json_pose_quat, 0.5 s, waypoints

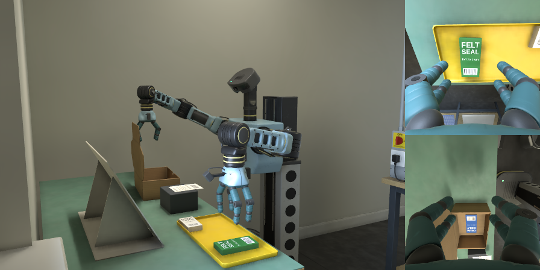R 499 -212 212, -1 0 -100, -100 0 1, 62, tips 19 -39 131, 19 39 131, -19 39 131, -19 -39 131. L 418 645 107, 0 0 -100, 8 -100 0, 80, tips 19 48 131, 19 -48 131, -19 -47 131, -19 48 131. Base. Camera 815 1548 456, -32 -94 -13, -95 32 -1
{"right": {"position": [0.499, -0.212, 0.212], "rotation": [0.001, 0.707, -0.708, -0.003], "gripper": 0.062, "thumb": [0.019, -0.039, 0.131], "index": [0.019, 0.039, 0.131], "middle": [-0.019, 0.039, 0.131], "ring": [-0.019, -0.039, 0.131]}, "left": {"position": [0.418, 0.645, 0.107], "rotation": [0.000, 0.999, 0.038, -0.001], "gripper": 0.080, "thumb": [0.019, 0.048, 0.131], "index": [0.019, -0.048, 0.131], "middle": [-0.019, -0.047, 0.131], "ring": [-0.019, 0.048, 0.131]}, "base": [0.000, 0.000, 0.000]}

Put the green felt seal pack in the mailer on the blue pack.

{"right": {"index": [0.019, 0.040, 0.131], "ring": [-0.019, -0.040, 0.131]}, "left": {"position": [0.414, 0.647, 0.020], "rotation": [0.001, 0.999, 0.039, -0.001], "thumb": [0.019, 0.049, 0.131]}}
